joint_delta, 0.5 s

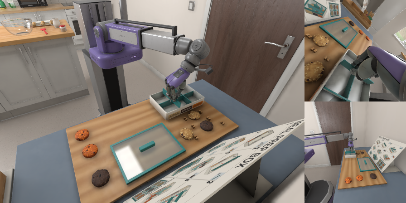R joints -9 94 185 -37 -103 99, 705 -11 76, -2 -1 -100, -11 -99 1, 0, tips 14 41 122, 23 54 121, 6 54 123, -8 29 64, -17 31 57. Torso joints 612. Base. Camera 1093 -429 511, -62 47 -63, 60 80 0

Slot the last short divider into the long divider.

R500498500500502501501t501514494i499494498m499492496r500500499l500500501 B500500500
